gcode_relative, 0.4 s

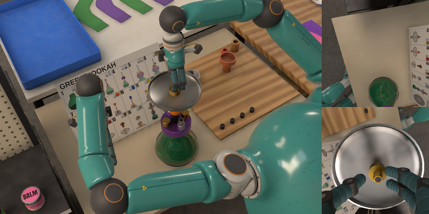R 417 143 373, 0 0 -100, -92 40 0, 30, tips 0 -24 145, 12 22 146, -12 24 146. L 453 403 273, 0 0 -100, 93 -36 0, 126, tips 0 102 126, 12 -100 130, -12 -103 128. Base. Camera -228 661 1231, 53 -37 -76, -63 -78 -5

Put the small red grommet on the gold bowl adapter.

T1 G91 G1 X32.2 Y-57.9 Z30.2 A0.0 B0.0 C0.0 S33.0
T1 M100 (thumb) 0.0 -1.1 0.3
T1 M100 (index) 0.0 2.3 0.1
T1 M100 (middle) 0.0 -0.4 0.8
